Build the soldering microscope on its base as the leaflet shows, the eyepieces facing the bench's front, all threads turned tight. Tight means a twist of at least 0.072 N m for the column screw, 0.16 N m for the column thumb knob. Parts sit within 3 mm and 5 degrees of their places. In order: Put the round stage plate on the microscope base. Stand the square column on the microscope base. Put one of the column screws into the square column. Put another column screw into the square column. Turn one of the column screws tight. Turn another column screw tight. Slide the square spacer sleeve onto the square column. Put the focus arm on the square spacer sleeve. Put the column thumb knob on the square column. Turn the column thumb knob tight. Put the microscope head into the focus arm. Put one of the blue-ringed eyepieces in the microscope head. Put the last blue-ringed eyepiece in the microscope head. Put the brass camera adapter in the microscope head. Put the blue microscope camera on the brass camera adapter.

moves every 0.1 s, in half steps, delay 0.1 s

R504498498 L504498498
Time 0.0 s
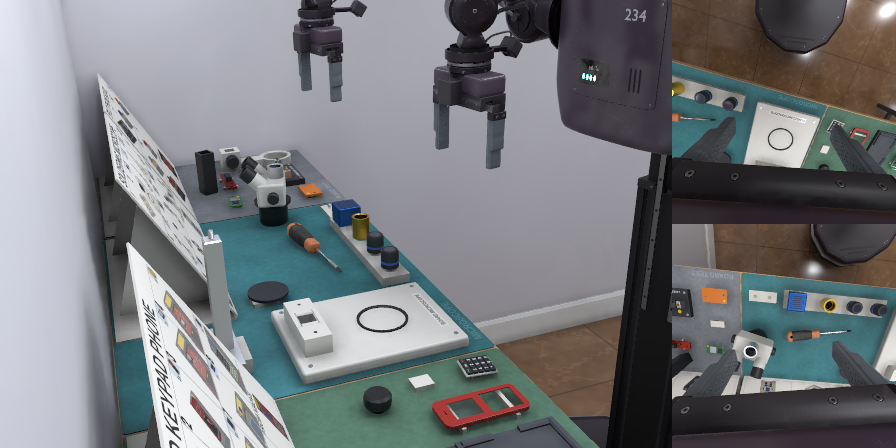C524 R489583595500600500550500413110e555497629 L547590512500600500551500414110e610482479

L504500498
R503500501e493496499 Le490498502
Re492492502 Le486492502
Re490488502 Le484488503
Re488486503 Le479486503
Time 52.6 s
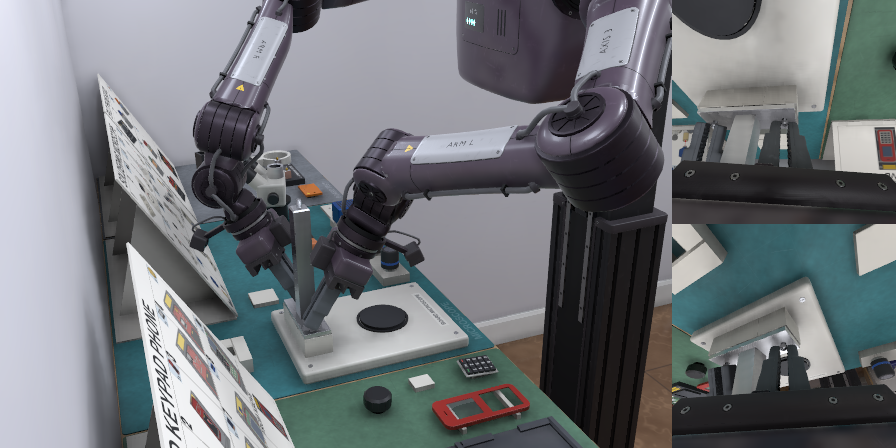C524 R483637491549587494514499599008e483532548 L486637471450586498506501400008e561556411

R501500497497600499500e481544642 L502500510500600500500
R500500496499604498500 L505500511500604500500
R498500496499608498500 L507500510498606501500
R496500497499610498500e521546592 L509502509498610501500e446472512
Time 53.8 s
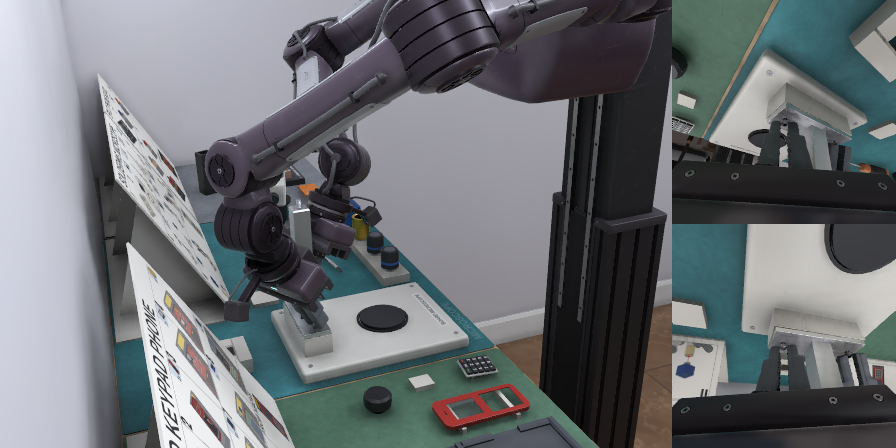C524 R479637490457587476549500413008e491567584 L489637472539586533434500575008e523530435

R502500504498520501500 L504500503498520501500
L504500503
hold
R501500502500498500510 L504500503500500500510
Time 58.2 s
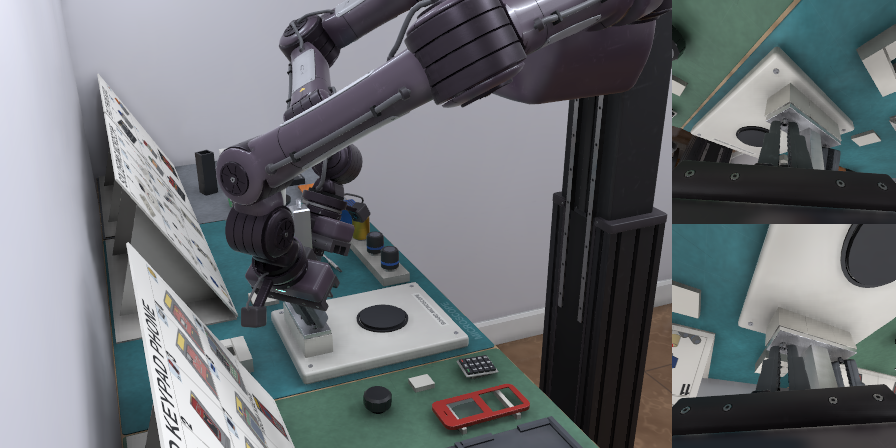C524 R479637490465587466570500429008e486559591 L489637473529586542417501556008e532533423

R501500506498556501500e531550454 L504502500497556504500
L504500503498520501500
R504500503500502500500
hold
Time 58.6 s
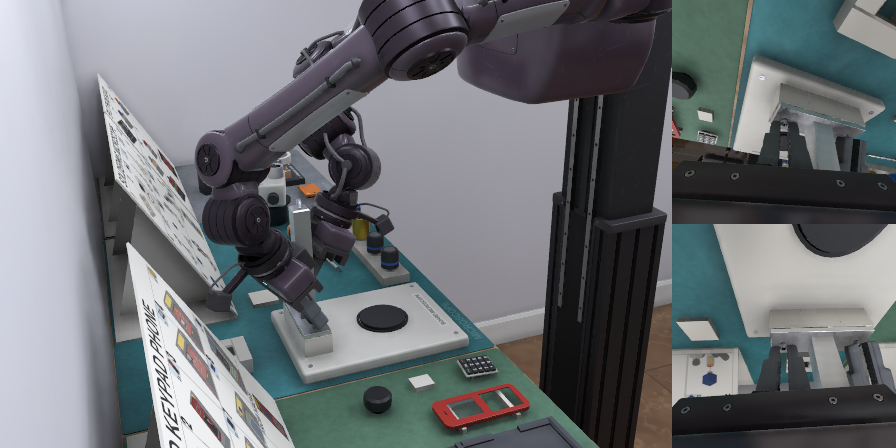C524 R479637491454586479542500409008e492569582 L489637472541586529442500581008e522530439

hold
R504500503501498497510 L502500504498498501510
R504500503502498499508 L502500504498498501508
hold
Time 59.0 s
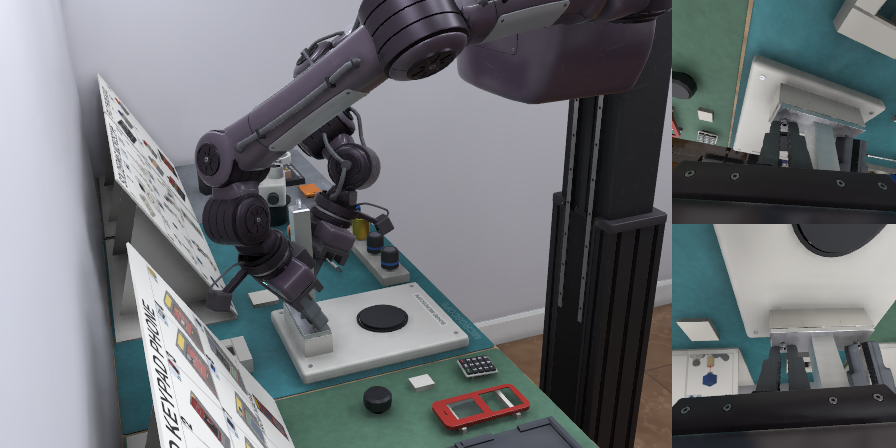C524 R479637491455587479541500409008e493569582 L489637472541586529441501581008e522530439

R503498501500500500500 L502500504501500502500
R501498502
hold
R502500499500494500500 L503500501500496500500
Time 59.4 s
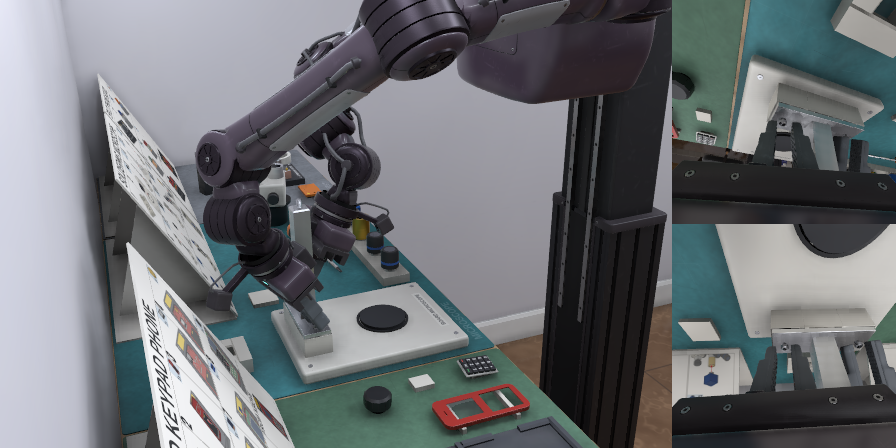C524 R479637491455587479541500409016e493570582 L489637473541587529442500581016e522530439

R503498496500464500500 L504500503500464500500
R505496496500428500500 L502498504500426500500
R507496497500408500500 L499496503500406500500
R509496496500398500500 L496498502500400500500
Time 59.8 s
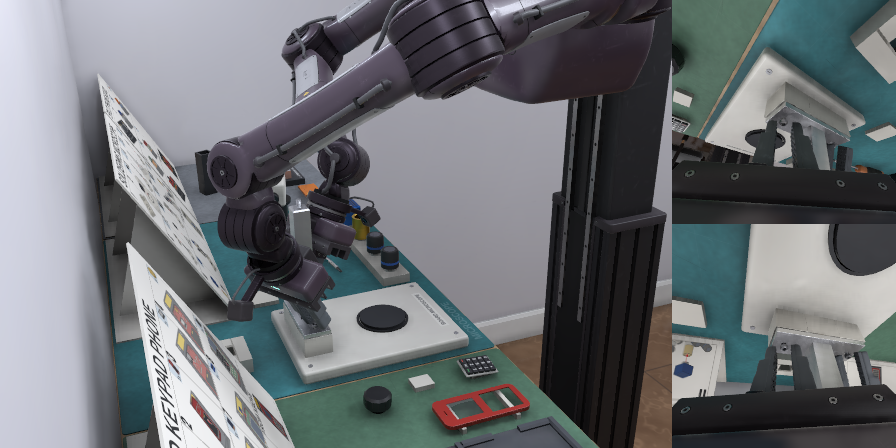C524 R479637490465587465572500430016e488562588 L489637473527587542416500554016e529533428

R510496498499394498500e480444527 L495498503500396500500e602534421
R507498501499392498500e479450501 L494498501500392500500
R507498501500388500500 L493498499500390500500
R508500503500388500500 L493498499501390502500
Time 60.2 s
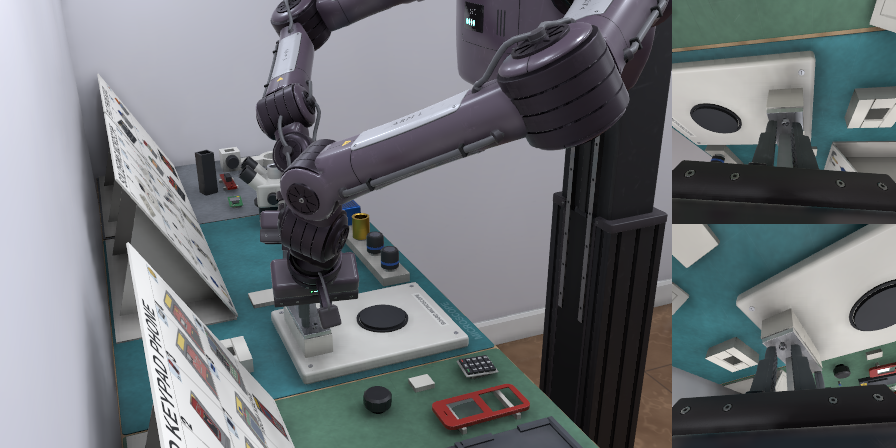C524 R481637490502587451600500504016e483549594 L488637473488587548403500476016e552540409

R509498505499390498500e476456416 L495498498501390502500e558526483
R507498506499390498500e481452390 L496500495500392500500
R505498506500394500500e493454368 L497500495500394500500
R506498508502398499500 L499500494500398500500
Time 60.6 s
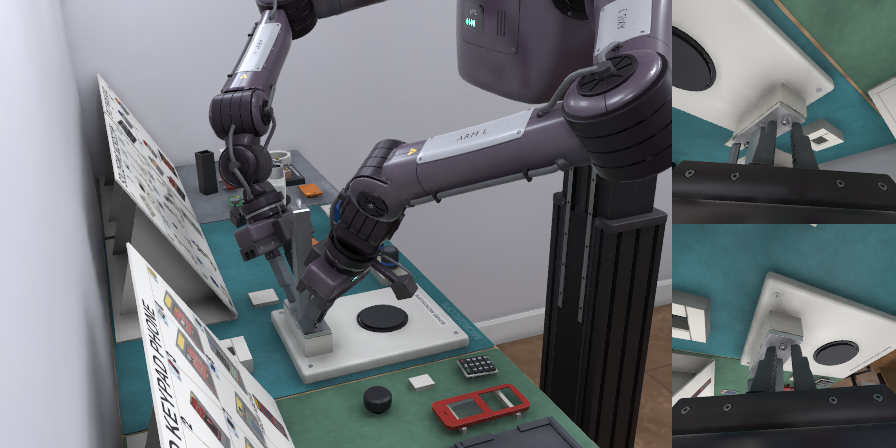C524 R482637490539587469563500578016e478540578 L486637472456587523454500411016e566547405

R506498508500402500500 L500500496501402502500
R505498506500410500484 L503500496499410503484
R503498505500444500500 L502500499498444501500e471540536
R502496504500480500500 L501498502498480501500
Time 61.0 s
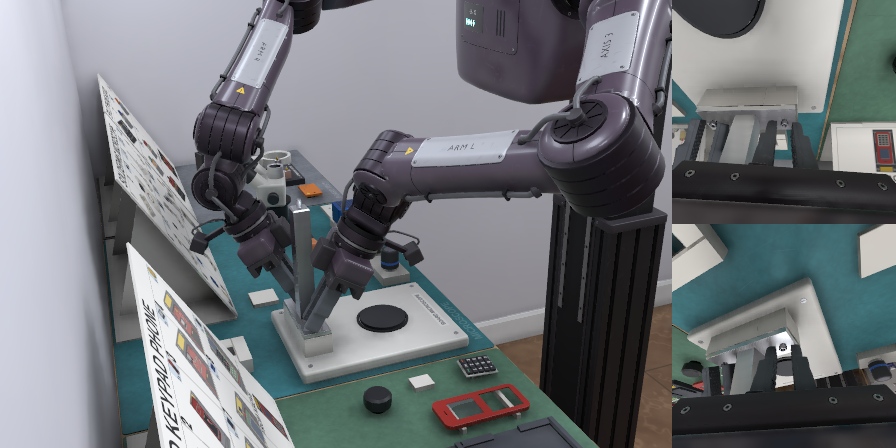C524 R483637491550587501498500600016e483532547 L486637471450586490521501402016e562557411

hold
hold
hold
R504500503498506501500 L501498502500506500500
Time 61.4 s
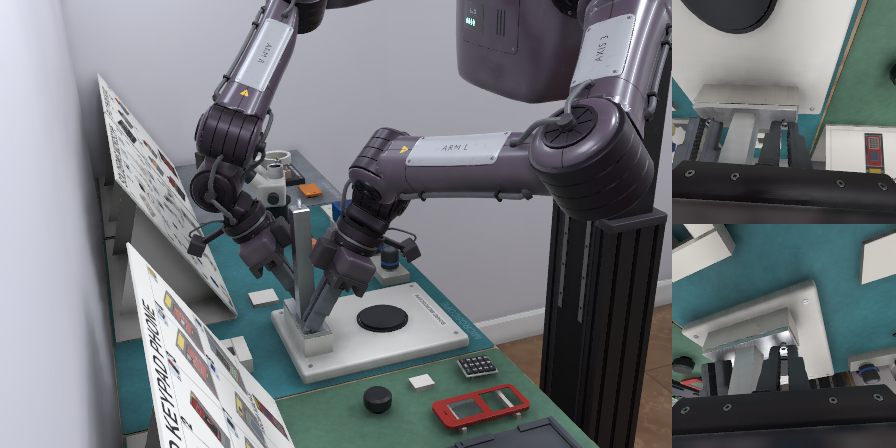C524 R483637492550587504494499600008e485531543 L486637471451586488525501403008e561559413

R504500500498536501500 L500500504499536498500
R504502498500572500500 L500500509499572498500
R503502496499592498500e467536631 L500500509500592500500
R501502497499600498500 L502500510500600500500
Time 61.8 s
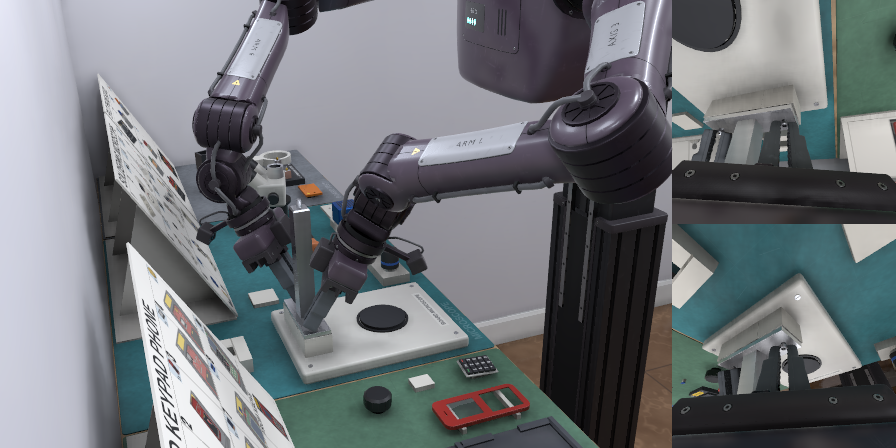C524 R483637491546587485531500595008e480534556 L486637471450587507488501401008e564553409

R500500496499604498500 L504500509498604501500
R498500496499606498500 L504500509498608501500e471470499
R497500499499608498500e521544590 L506500508498608501500e444474513
R496500500498610496500 L508500507498608501500e426476526
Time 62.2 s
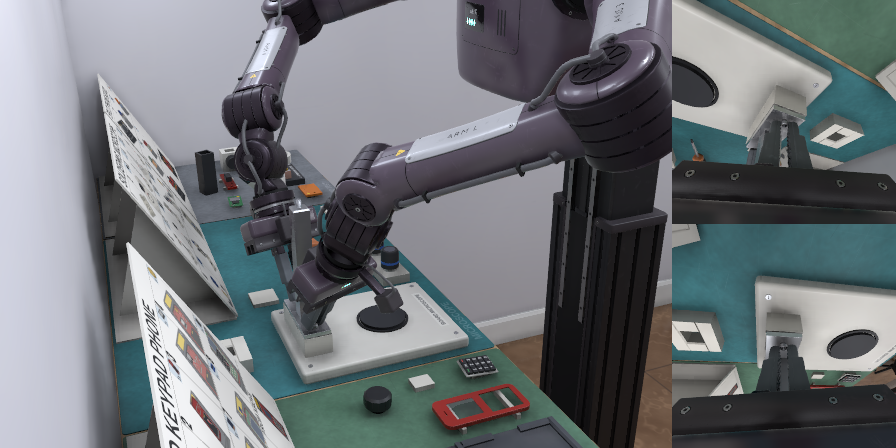C524 R482637490520587456590501543008e479544585 L487637473471586541419501441008e564544405

R496500502498610496500 L510500506498608501500e405472543
R495500503499608498500 L509500505499608503500e391468561
R495500504499606498500 L511500504501606502500e385466579
R496500506499602498500 L510500502498602501500
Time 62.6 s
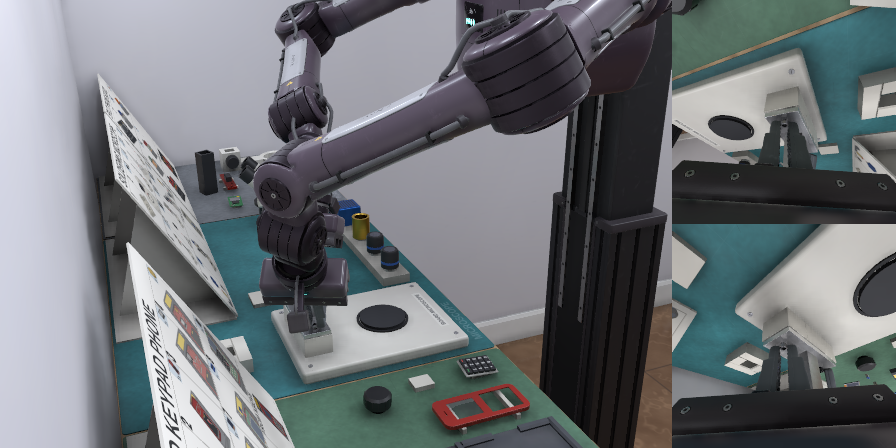C524 R480637490480587455592501460008e484553595 L488637473511586550402501521008e545538413

R499500507499596498500 L509500500498598501500
R499500507497588499500 L509500500499590503500
R503500505498556501500e531548454 L504500500499556503500
R504500503498520501500 L503500501498520501500
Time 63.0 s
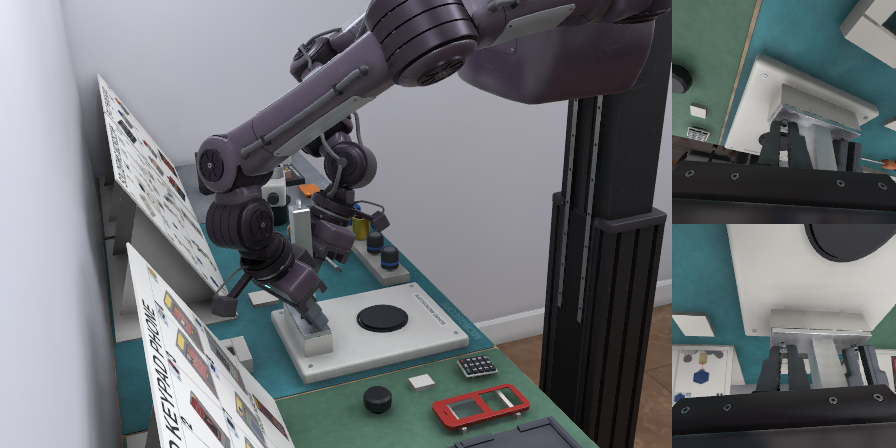C524 R479637491456587478545500411008e491568584 L489637472540586531438500579008e524530435

R504500503
hold
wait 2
R504500503502498499510 L502500504500500500510
R504500503502498499508 L502500504500500500508
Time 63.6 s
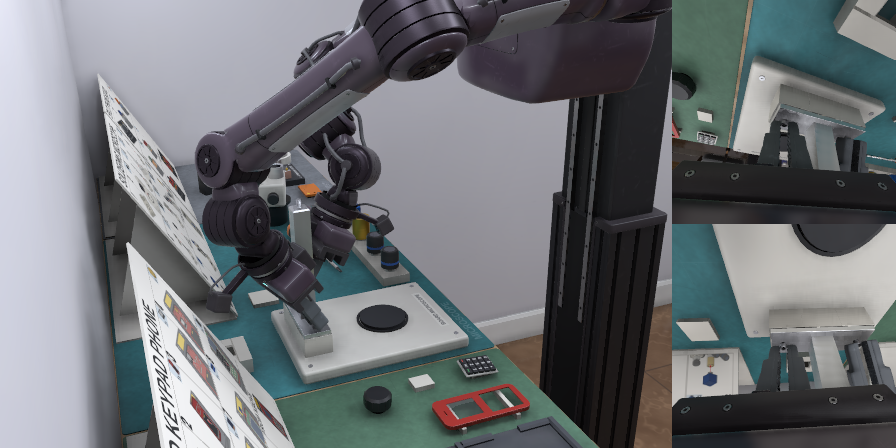C524 R479637491454586479541499409008e493569583 L489637472541586529441500581008e522530439

hold
hold
hold
hold
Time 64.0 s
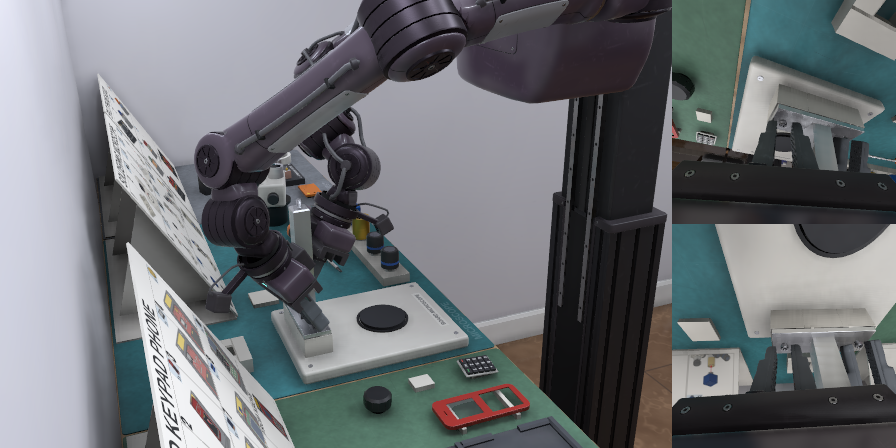C524 R479637491455587479542500409016e493570582 L489637473541586529441500581016e521530439

R504498498500482500500 L504498500498482501500
R505498496500446500500 L502498504498444501500
R505498496500416500500 L500498504500416500500
R507496497500402500500 L499498503501404502500
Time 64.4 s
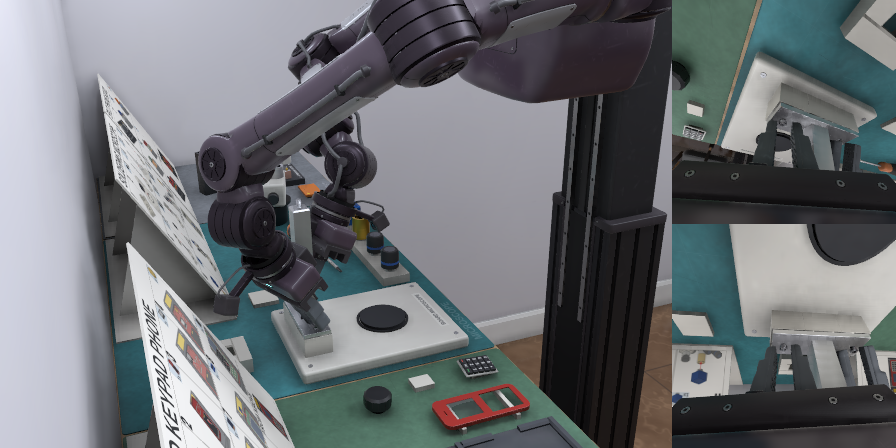C524 R479637490460587471558500419016e489564586 L489637473534587536427501568016e526532432

R508496498500396500500 L496496502501398502500e602534407
R508496498499392498500 L494496501500392500500
R509498500499388498500e477452489 L494498501500390500500
R510498502500388500500e475452461 L493500499501390502500
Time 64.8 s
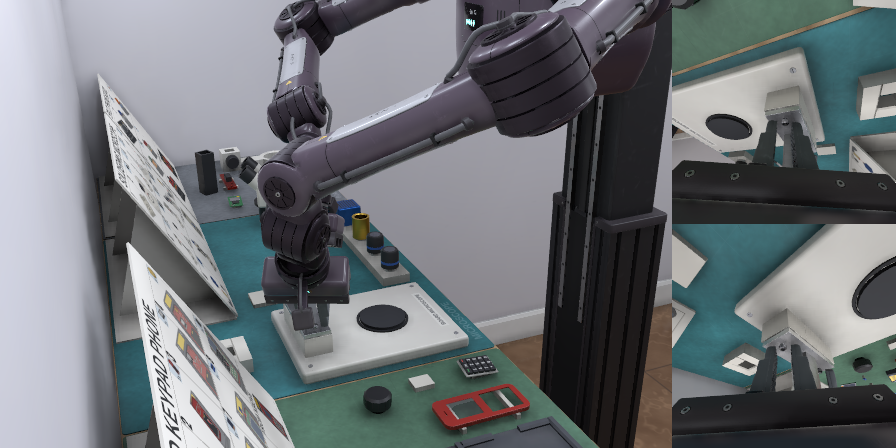C524 R481637490491587452598500483016e483551595 L488637473499587550400501497016e549539411

R508498503500390500500e475458430 L495500498501390502500
R507498506499390498500 L496498497502392499500
R505498506499392498500 L497498495500392500500
R506498508500396500500 L497500495500394500500e498536514
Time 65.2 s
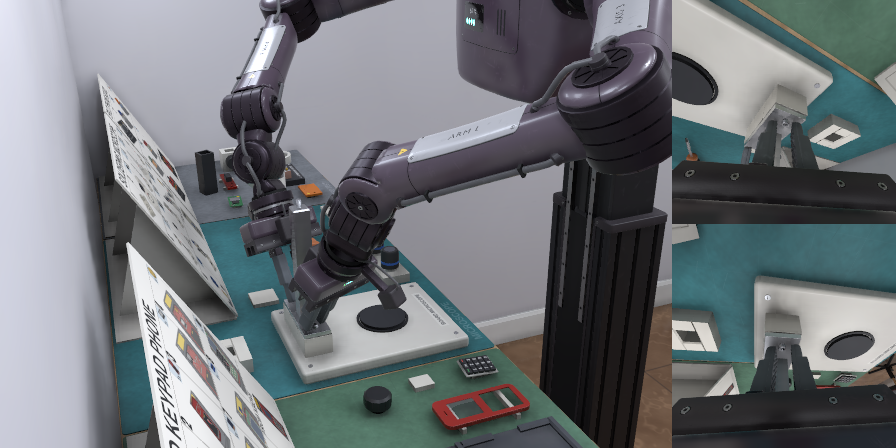C524 R482637490531587462578500563016e478541581 L486637473462587532436501423016e565546405

R506498508500400500500 L500502496501400502500
R503500507500404500500e539462344 L500500496498406501500
R503498505500424500484e547474376 L504500498498426501484
R502496504501462502500 L503500501498462501500
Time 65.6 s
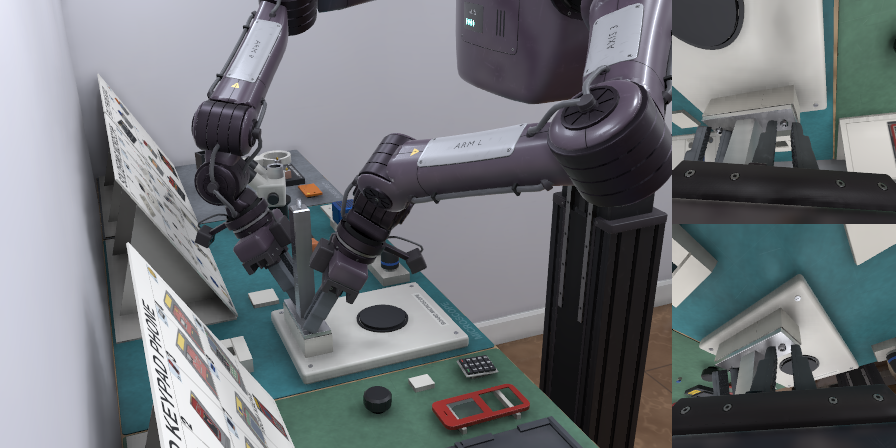C524 R483637491550587495511500599016e482532551 L486637471450587496509501400016e563555410

L501500502
hold
hold
hold
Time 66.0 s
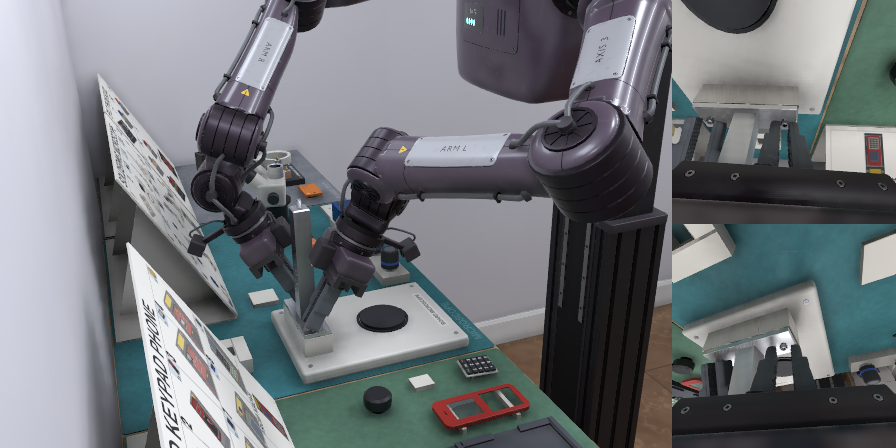C524 R483637492549587503494499600009e485531543 L486637471452587487526500403008e561559413

hold
hold
R504500503499518498500 L502498504500518500500
R504500500499554498500 L501500506500556500500
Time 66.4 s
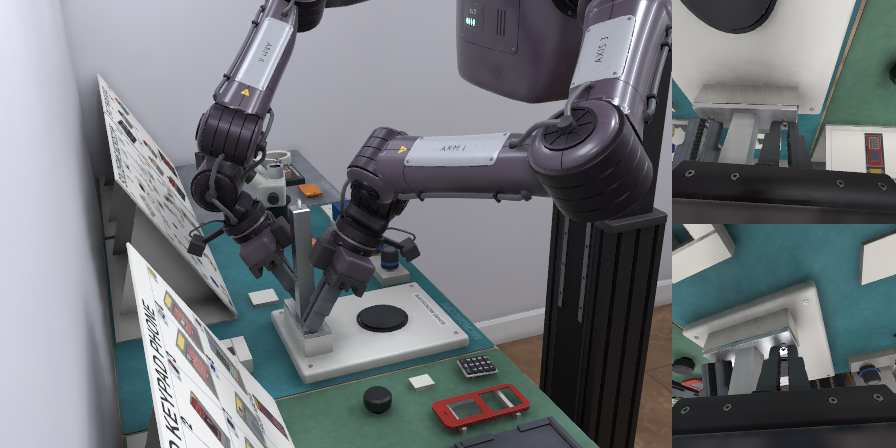C524 R483637491549587502496499600008e485531543 L486637471451587488523500403008e561559413

R504502498500584500500 L502500508500584500500e523442460
R503502496499598498500 L502500510500596500500e518446467
R501500497499602498500 L502500510498602501500
R500500496499604498500e508546620 L504500509498606501500
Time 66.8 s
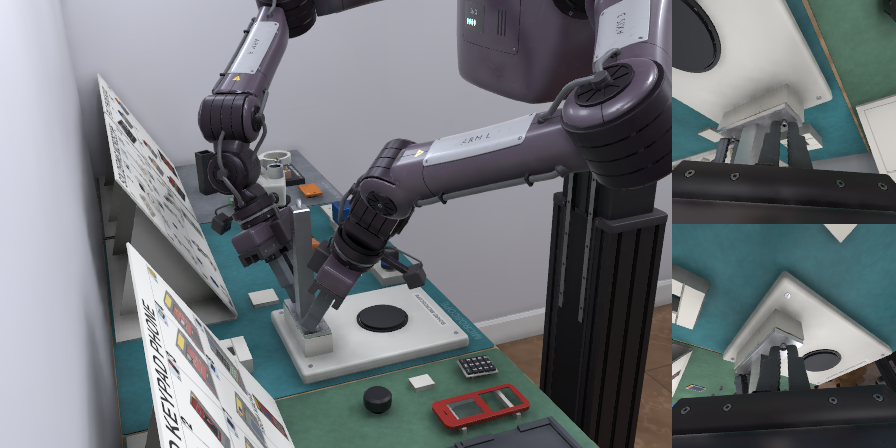C524 R482637490540587471558500582008e478537568 L486637472454586521460501408008e566548406

R498500496499608498500 L506500508498608501500
R497500499499610498500 L508500507498610501500
R496500500498610496500e524540551 L510500506498610501500e413474535
R496500502498608496500 L509500505498608501500e396468552
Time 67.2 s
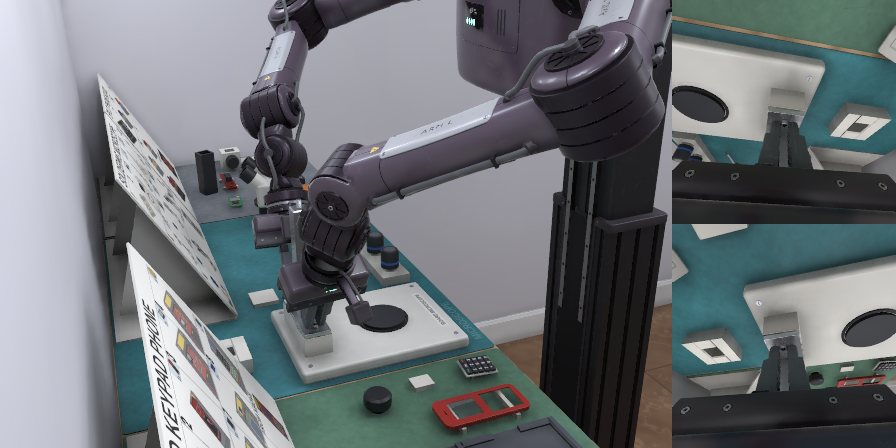C524 R481637490505587451599501512008e482547592 L487637473485586548405501469008e558542407

R495500503499606498500 L511500504498606501500e391468569
R495500504499604498500 L510500502499604503500e386466587
R496500506499600498500 L509500500500600500500
R498500505498596501500 L508500498498594501500
